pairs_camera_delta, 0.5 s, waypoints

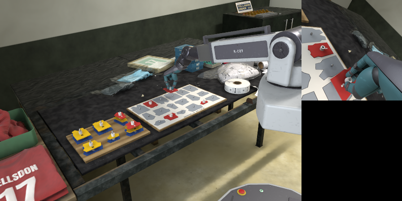R 114 -77 1465, 7 90 44, -87 -16 47, 6, tips 15 36 122, 24 58 122, 7 57 123, -8 29 66, -17 31 59. Base. Camera 662, -8 -89 -44

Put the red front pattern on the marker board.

position x=+70 y=-13 z=+54 rotation rx=+0.2 ry=+0.3 rz=-0.3 grip=-6 thumb thumb_x=+1 thumb_y=+9 thumb_z=-3 index index_x=-1 index_y=-4 index_z=-1 middle middle_x=+0 middle_y=-3 middle_z=-2 ring ring_x=-1 ring_y=+0 ring_z=-1 little little_x=+1 little_y=+0 little_z=+1 | base forward=+0 left=+0 turn_left=+0.0
